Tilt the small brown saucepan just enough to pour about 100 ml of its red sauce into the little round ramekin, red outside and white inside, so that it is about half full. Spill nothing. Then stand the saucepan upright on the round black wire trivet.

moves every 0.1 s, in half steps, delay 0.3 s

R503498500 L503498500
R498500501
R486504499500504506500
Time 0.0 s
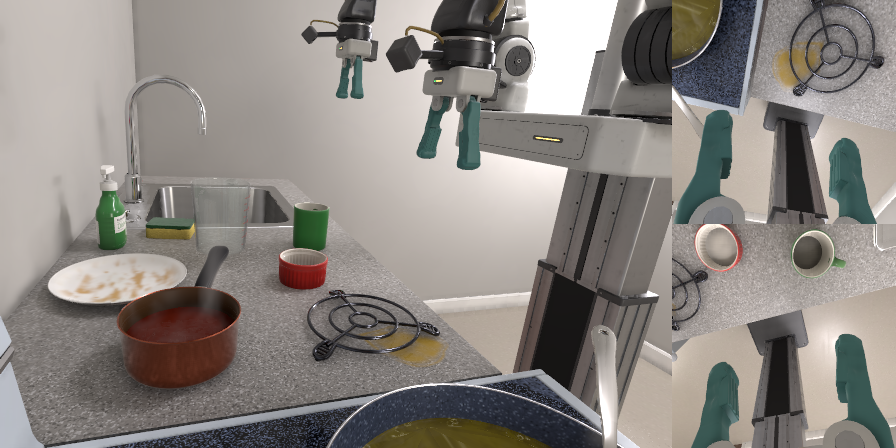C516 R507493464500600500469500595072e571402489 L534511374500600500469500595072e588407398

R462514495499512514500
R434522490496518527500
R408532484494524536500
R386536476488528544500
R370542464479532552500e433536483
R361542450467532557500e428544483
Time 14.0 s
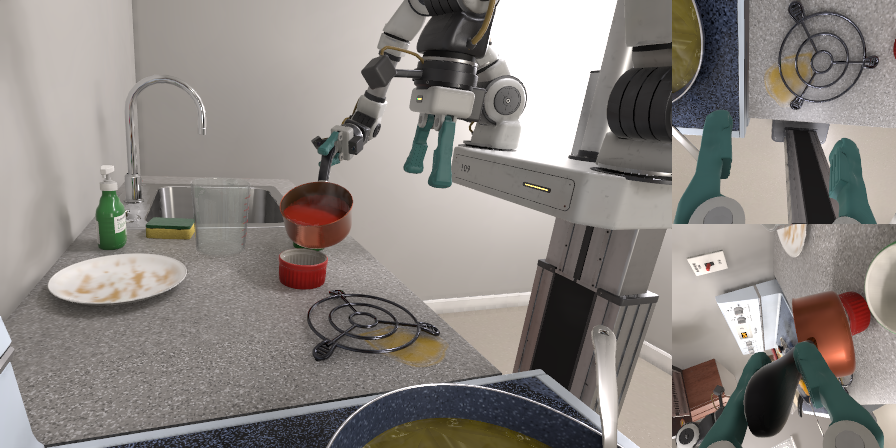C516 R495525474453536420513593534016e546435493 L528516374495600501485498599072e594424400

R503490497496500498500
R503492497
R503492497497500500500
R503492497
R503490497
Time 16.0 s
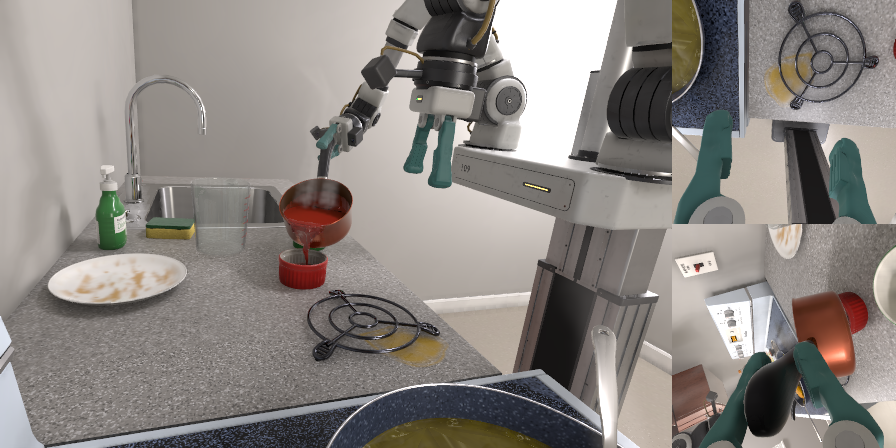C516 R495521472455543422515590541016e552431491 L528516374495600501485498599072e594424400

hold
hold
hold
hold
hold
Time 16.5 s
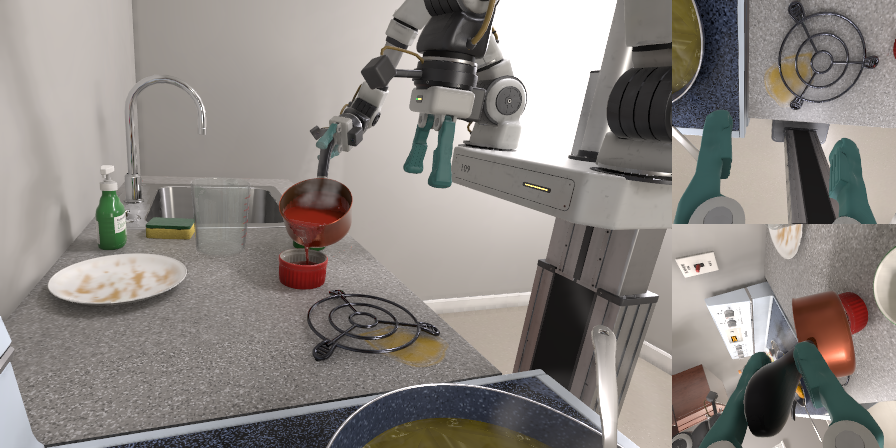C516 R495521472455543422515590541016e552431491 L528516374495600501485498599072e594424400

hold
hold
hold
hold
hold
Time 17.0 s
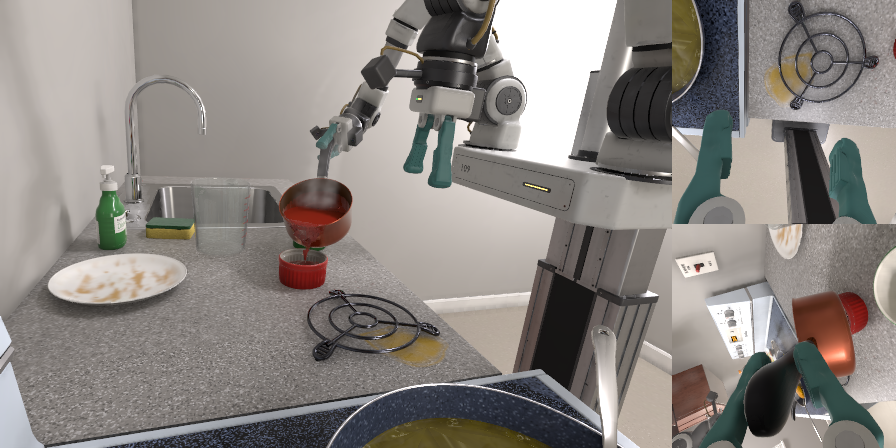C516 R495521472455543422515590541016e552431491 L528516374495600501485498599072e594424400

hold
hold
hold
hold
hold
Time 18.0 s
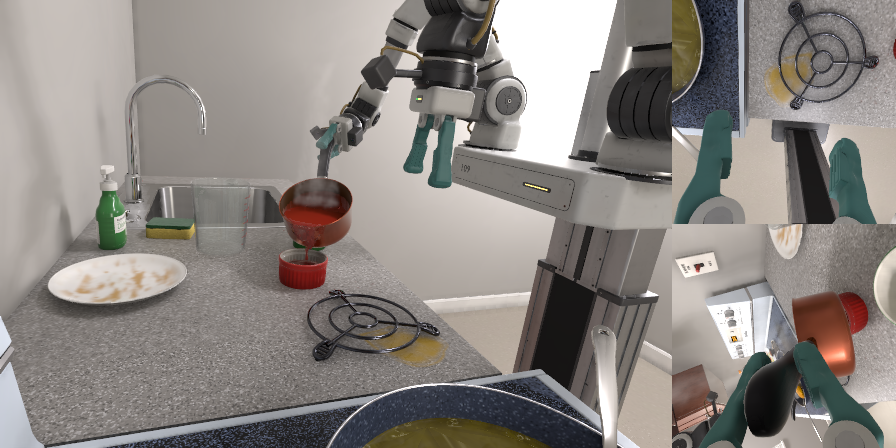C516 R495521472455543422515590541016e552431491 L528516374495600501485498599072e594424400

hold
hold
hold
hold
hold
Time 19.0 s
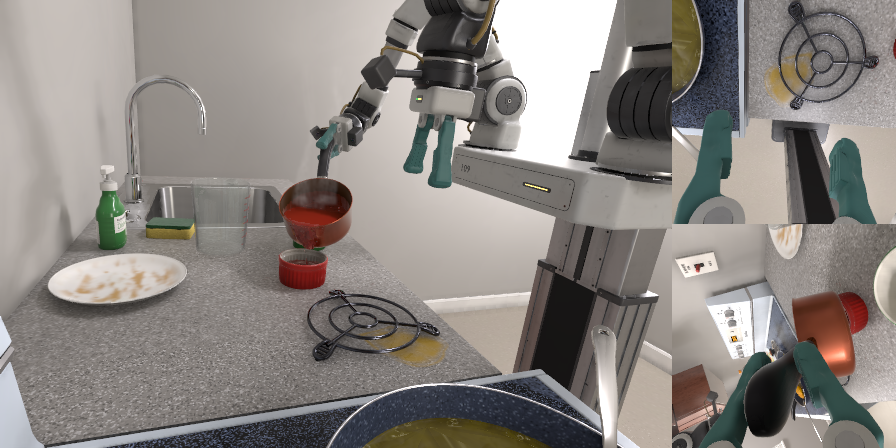C516 R495521472455543422515590541016e552431491 L528516374495600501485498599072e594424400

R508512512483500504500
R509518514481500506500
R507520515480500504500
R506522513483500504500
R508520512483500504500
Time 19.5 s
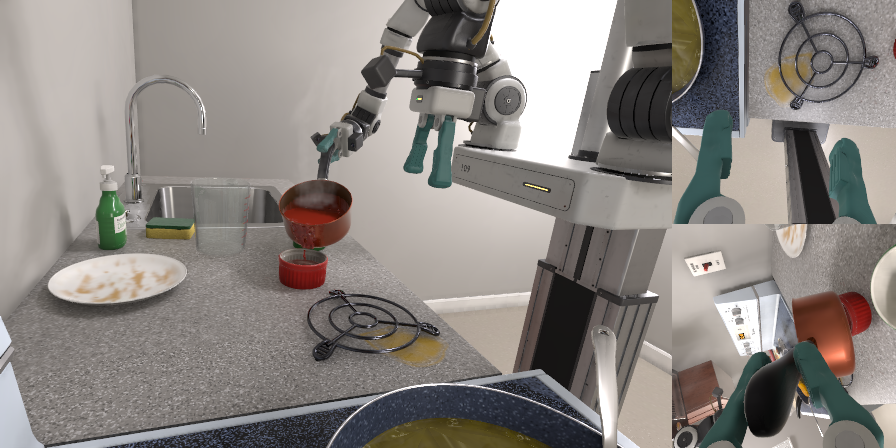C516 R495524474454536419513593534016e548434492 L528516374495600501485498599072e594424400

R509518511483500504500
R508514509483500504500
R505510506484500503500
R504506505
hold
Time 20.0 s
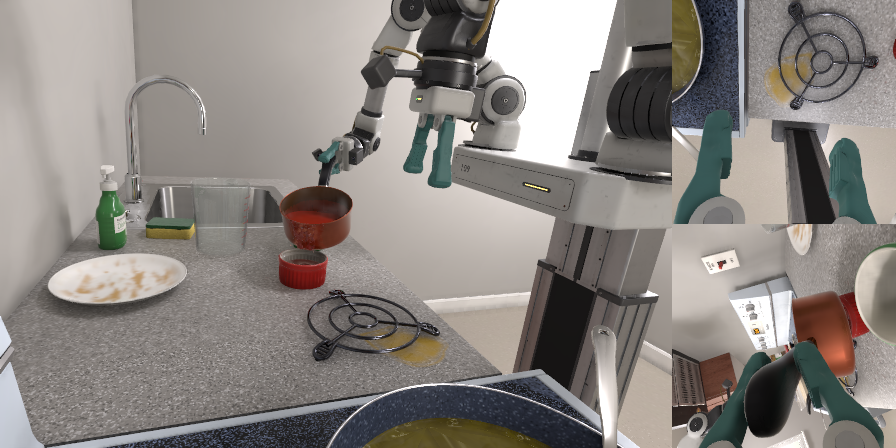C516 R496530477452525416509597523016e539442496 L528516374495600501485498599072e594424400

hold
hold
hold
hold
hold
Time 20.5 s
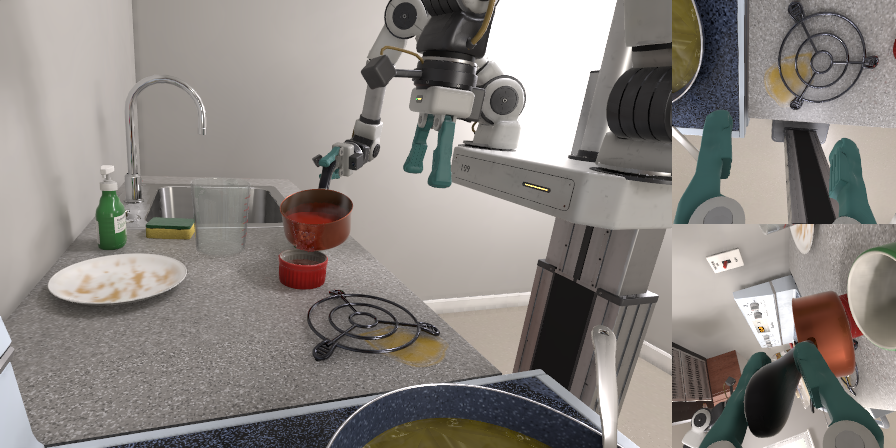C516 R496532477452522415509598520016e536446498 L528516374495600501485498599072e594424400

hold
hold
hold
hold
hold
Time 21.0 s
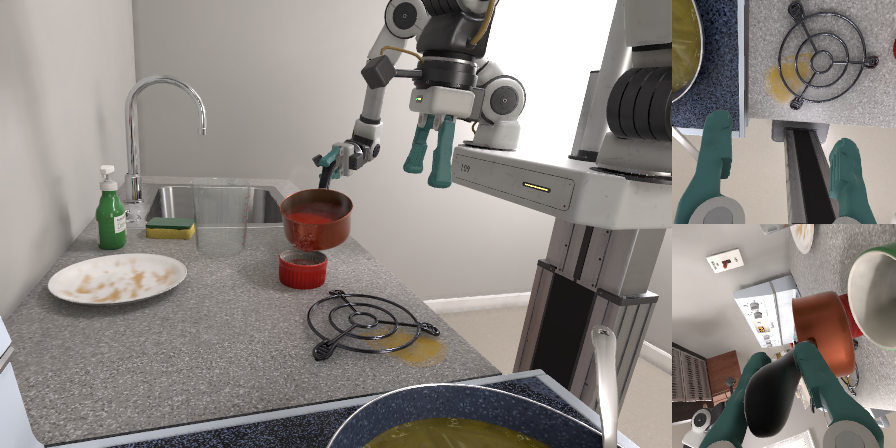C516 R496531477452522415509598520016e536446498 L528516375495600501485498599072e594424400

hold
hold
hold
hold
hold
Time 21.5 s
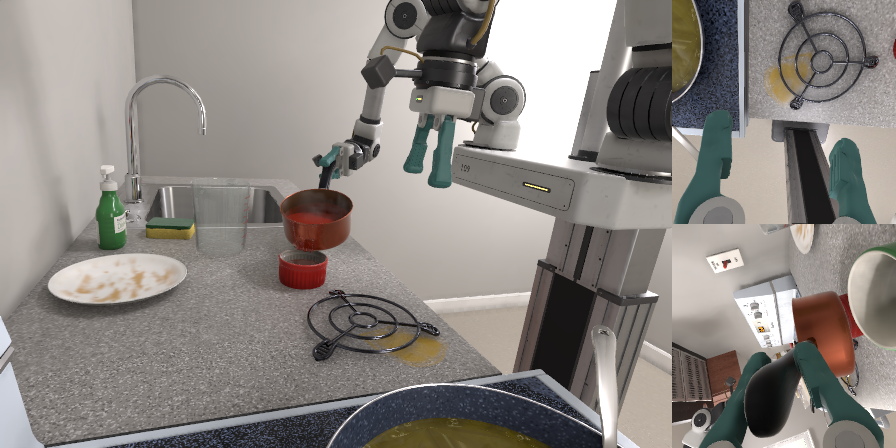C516 R496531477452522415509598520016e536446498 L528516374495600501485498599072e594424400

hold
hold
hold
hold
hold
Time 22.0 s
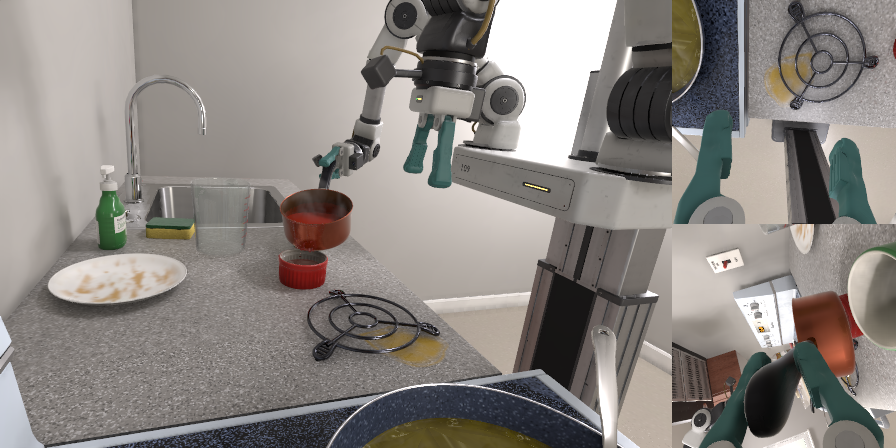C516 R496531477452522415509598520016e536446498 L528516374495600501485498599072e594424400

hold
hold
hold
hold
hold
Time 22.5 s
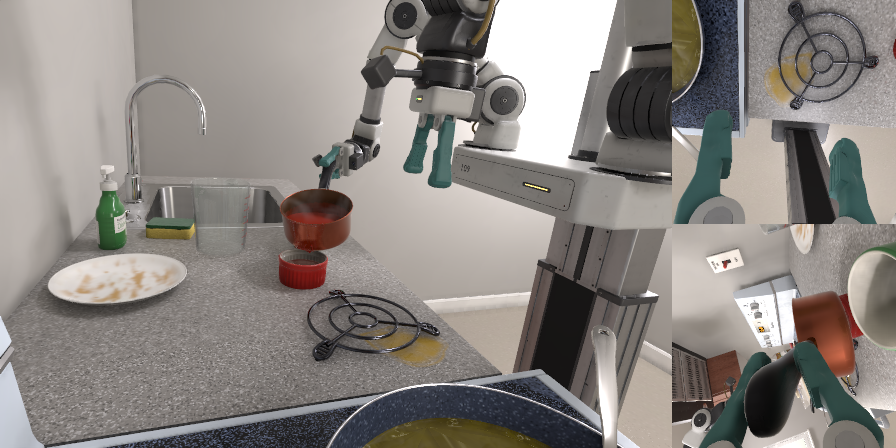C516 R496531477452522415509598520016e536446498 L528516374495600501485498599072e594424400

hold
hold
hold
hold
hold
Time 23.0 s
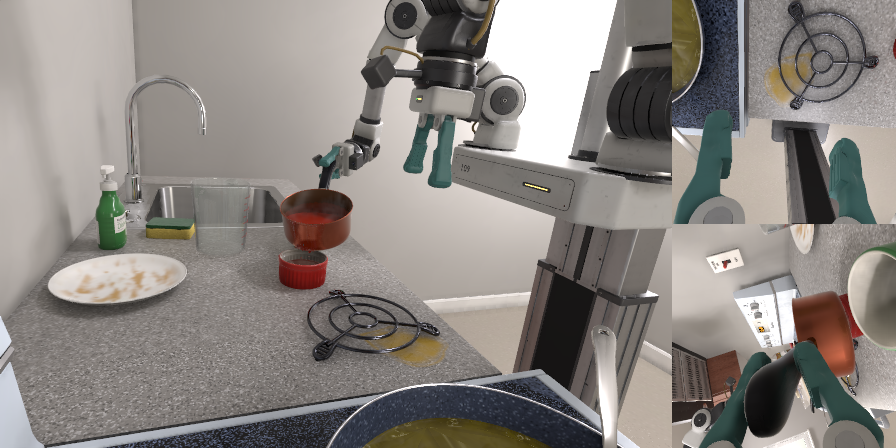C516 R496531477452522415509598520016e536446498 L528516374495600501485498599072e594424400

hold
R503498500491500502500
R504502502490500503500
R505510503487500503500
R505516506484500503500
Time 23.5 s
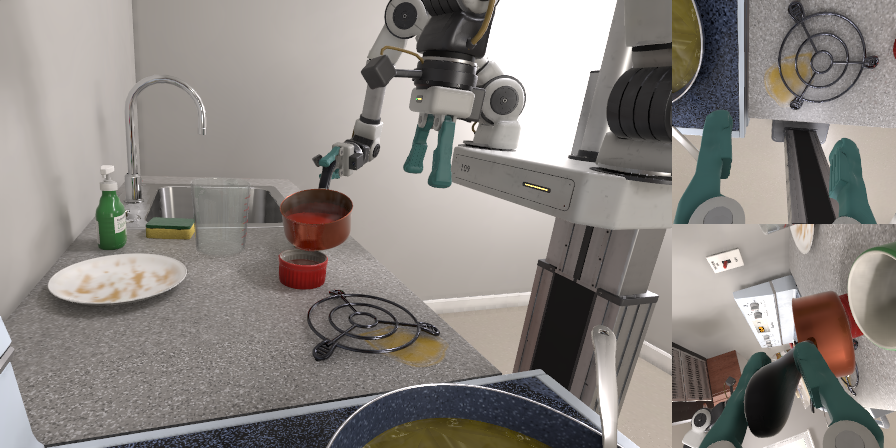C516 R496531477452522415509598520016e536446498 L528516374495600501485498599072e594424400

R505522506478500505500
R505526506477500507500
R507524499474498506500
R509516492474498506500
R515492474474496506500
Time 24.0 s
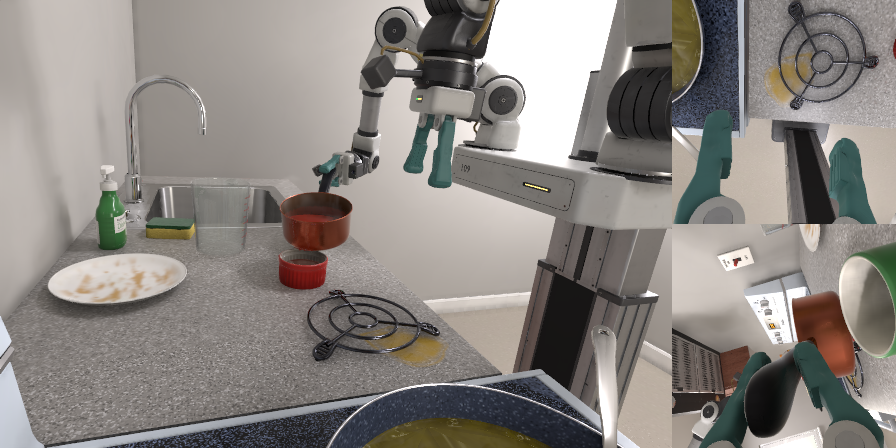C516 R497536478451511413505599510016e532453501 L528516374495600501485498599072e594424400

R518470459477494507500e501494507
R520446443483492504500e513464500
R522436437487492503500
R524436432491492502500
R523444425493490501500
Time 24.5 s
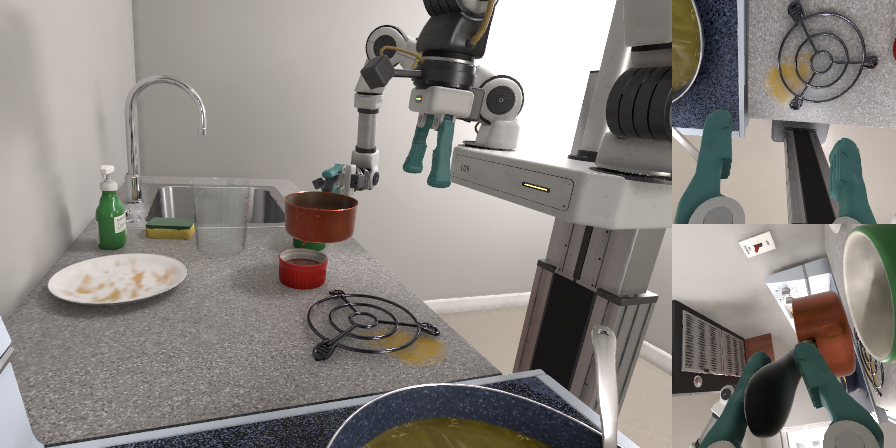C516 R499536473454495412500600494016e528462505 L528516375495600501485498599072e594424400

R523466422493490501500
R525490418493488501500
R525520421493490501500
R523542428494490500500
R521560438493492498500
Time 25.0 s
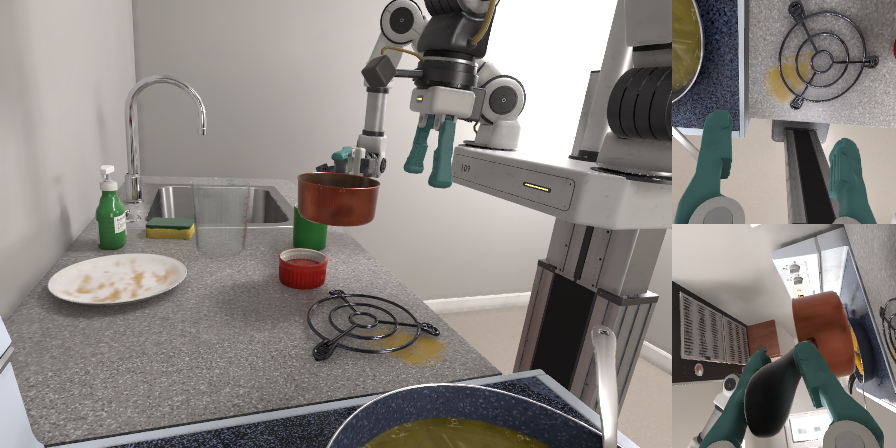C516 R503525456459493409500600492016e533450499 L529516374495600501485498599072e594424400

R520568443494490500500
R520574449494492500500
R518574453494494500500
R517568452494494500500
R518558450494494500500
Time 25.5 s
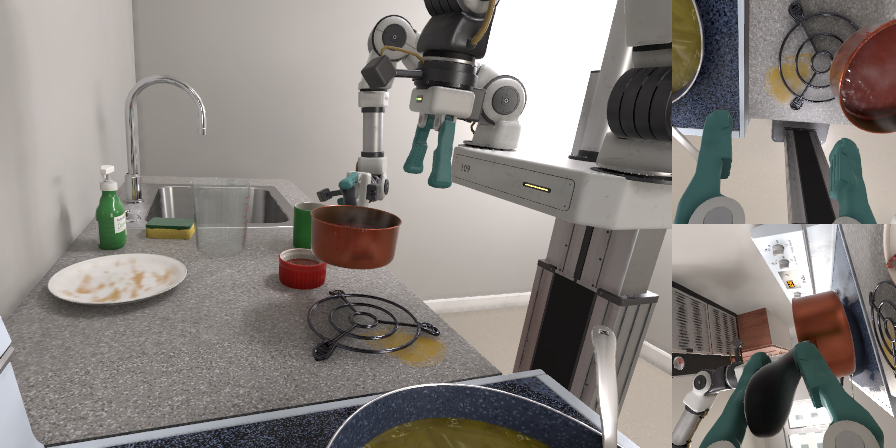C516 R508538440466493406500600492016e528461492 L528516374495600501485498599072e594424400

R515544459499494498500
R512532474504496499500
R507520489508498501500
R503510497507500502500
R501510502508500501500
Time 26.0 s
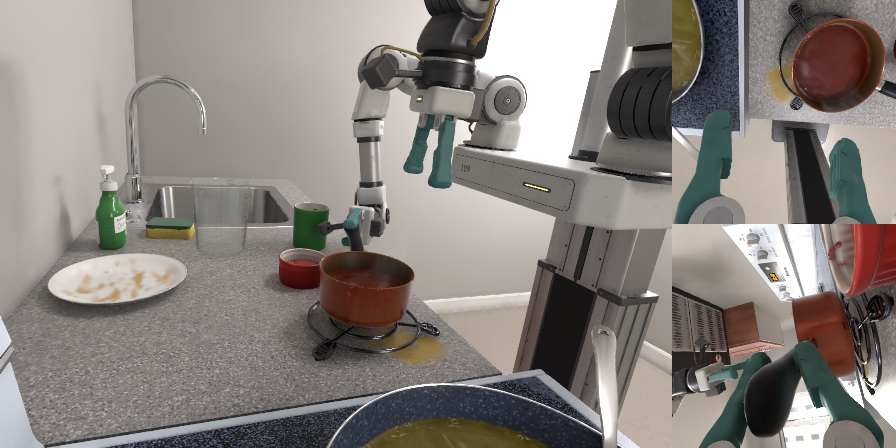C516 R511552429470494405500600494016e524476486 L528516374495600501485498599072e594424400

R501508502511500501500
R503506500510500499500
R503504500506500500500
hold
R502500499
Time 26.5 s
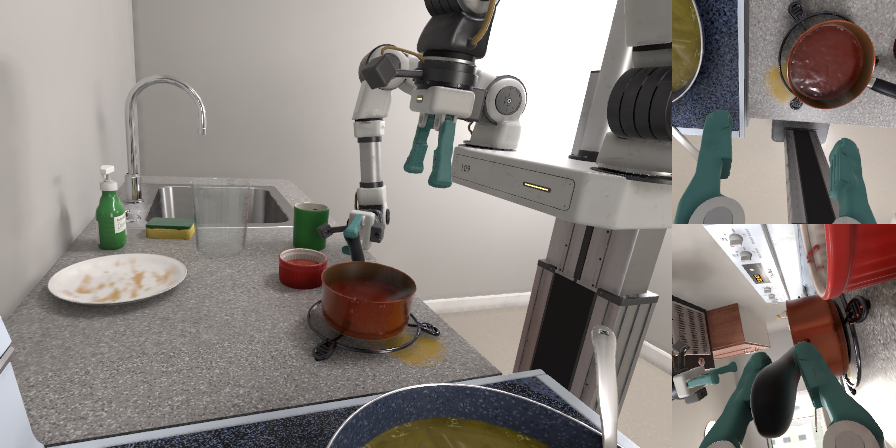C516 R511556428471502404500600502015e524476484 L528516374495600501485498599072e594424400

hold
hold
R503496500494500500500
hold
hold
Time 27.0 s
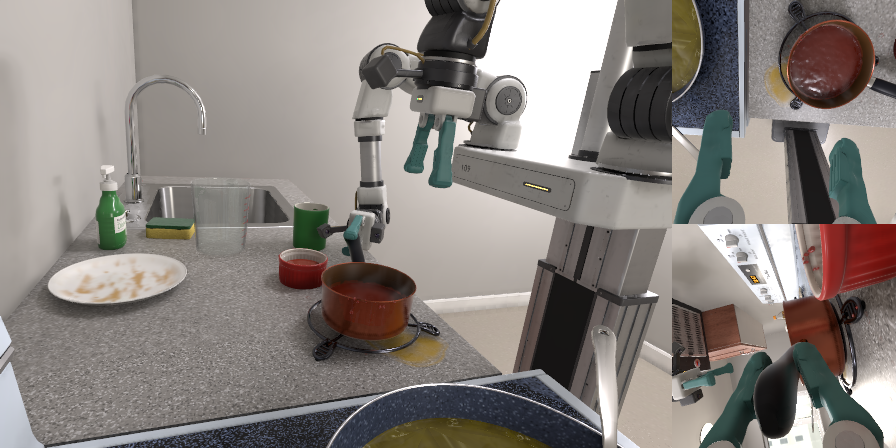C516 R511556428471503404500600503015e524476483 L529516375495600501485498599072e594424399

hold
R503496500494500500500
hold
hold
hold
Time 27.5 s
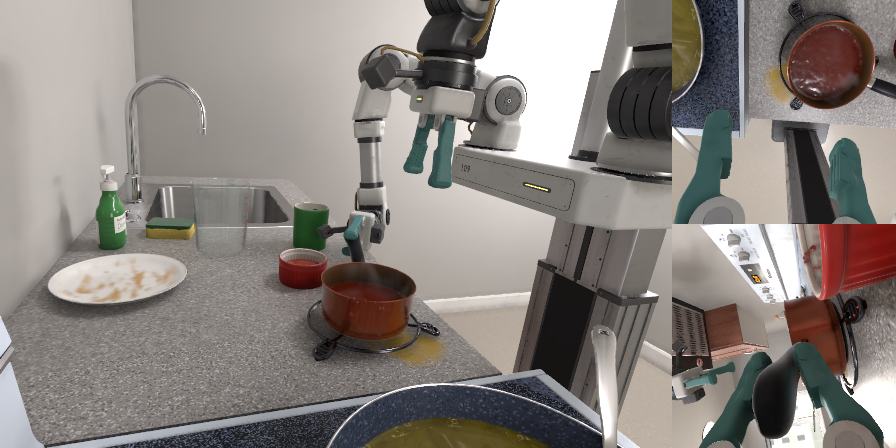C516 R511556428471502404500600502015e524476484 L528516374495600501485498599072e594424400

R503496500494500500500
hold
hold
hold
R501498502503500500529
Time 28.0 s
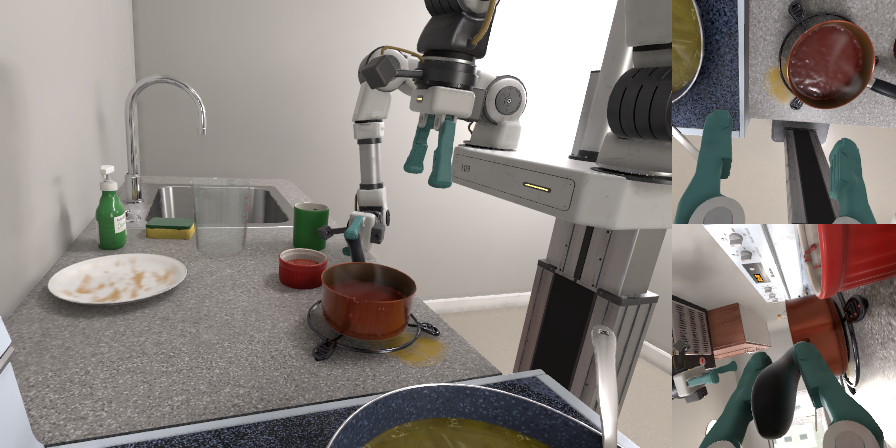C516 R512556428471500404500600500015e524477484 L528516374495600501485498599072e594424400

hold
hold
hold
hold
hold
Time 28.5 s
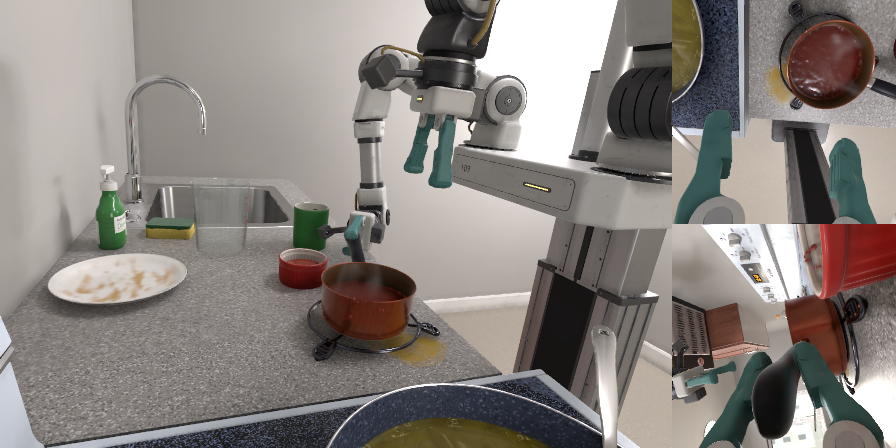C516 R512556428471501404500600501015e524477484 L529516374495600501485498599072e594424400

hold
hold
hold
hold
R501500502
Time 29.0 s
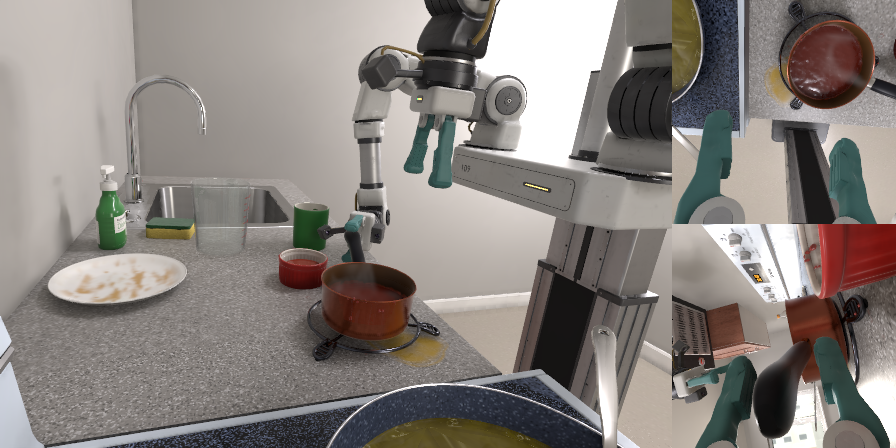C516 R512556428471501404500600501044e524477484 L528516374495600501485498599072e594424399

hold
hold
hold
hold
R501498502
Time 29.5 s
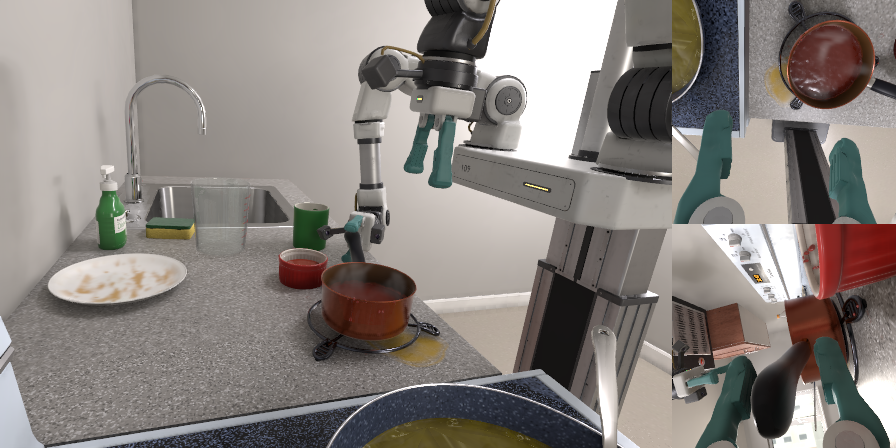C516 R511556428471501404500600501044e524477484 L528516374495600501485498599072e594424399

R504498507
R506498516
R510496531
R513494544
R518492555
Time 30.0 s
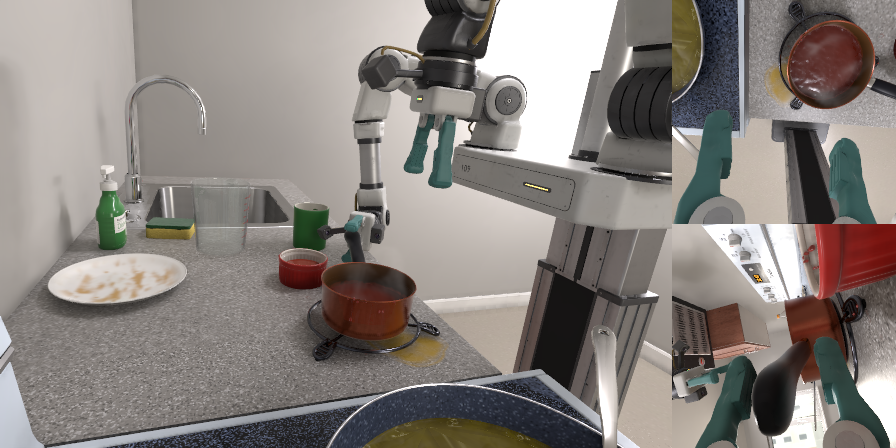C516 R512556429471501404500600501044e524477484 L528516374495600501485498599072e594424400

R519490560
R519480560502500499500
R518470553504500499500
R511456535507500499500
R507442518510500499500
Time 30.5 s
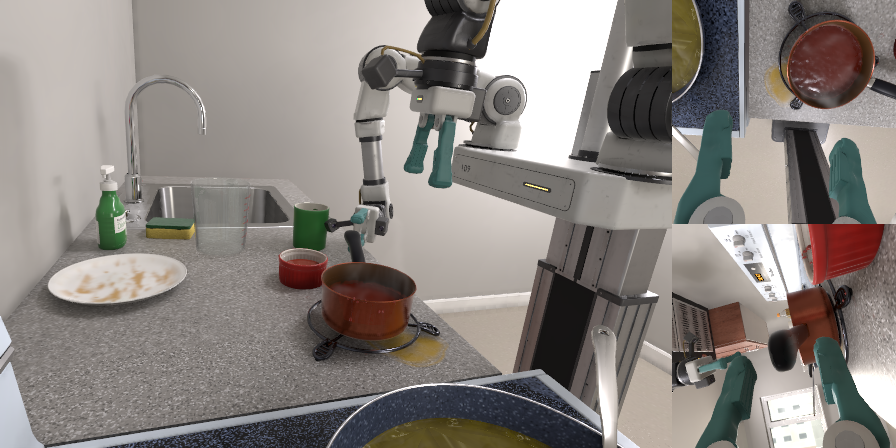C516 R515555440471501404500600501044e524476488 L529516374495600501485498599072e594424400

R504436505512498498500
R503434500510498497500
R502438499510500497500
R502444499509500498500
R503458500506500498500
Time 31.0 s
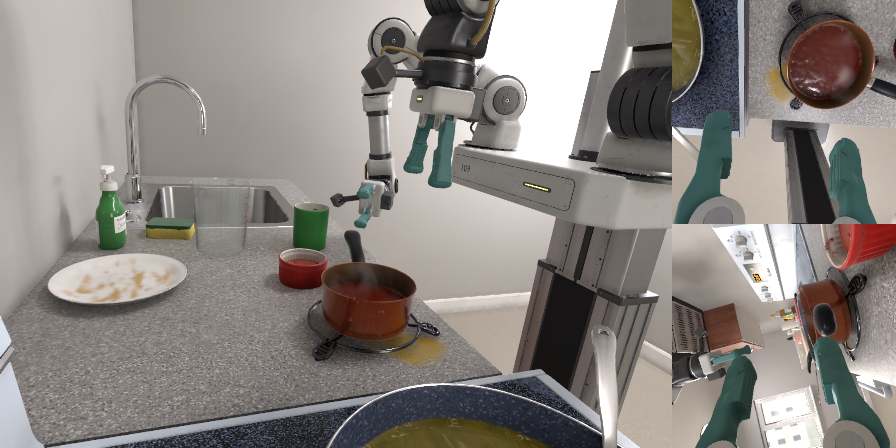C516 R517543447471509405502600509044e527462491 L528516374495600501485498599072e594424399

R503470500504500499500
hold
hold
hold
hold
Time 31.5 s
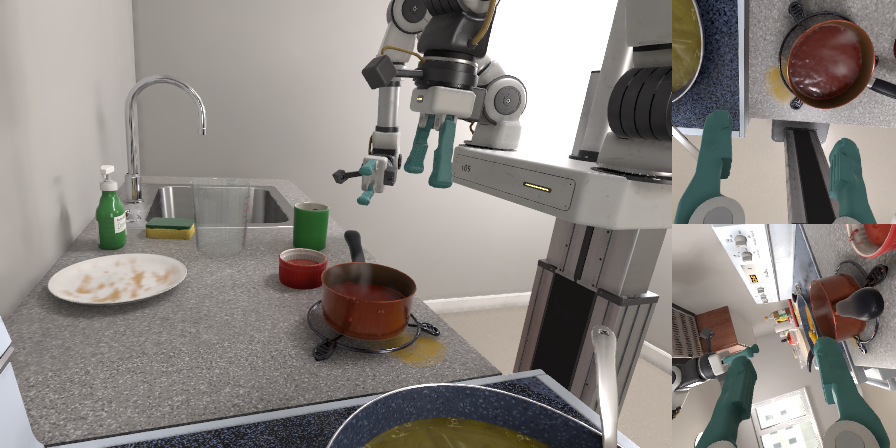C516 R517533447471516406504599515044e536446490 L529516374495600501485498599072e594424399

hold
hold
hold
hold
hold
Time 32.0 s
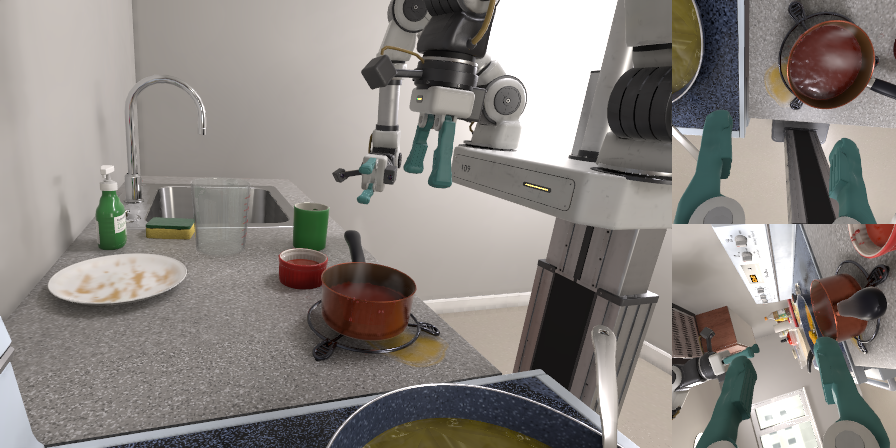C516 R517532446471516406504599515044e536446490 L528516374495600501485498599072e594424399

hold
hold
hold
hold
hold
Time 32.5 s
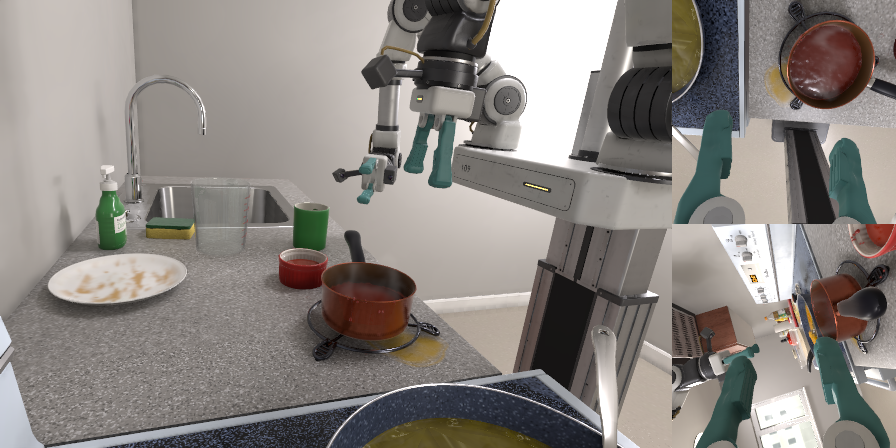C516 R517532446471516406504599515044e536446490 L528516374495600501485498599072e594424399

hold
hold
hold
hold
hold
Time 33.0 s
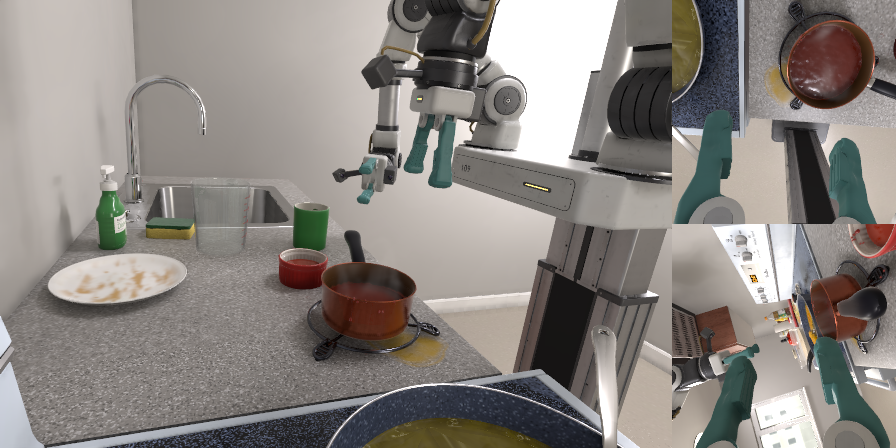C516 R517532446471516406504599515044e536446490 L528516374495600501485498599072e594424399

done
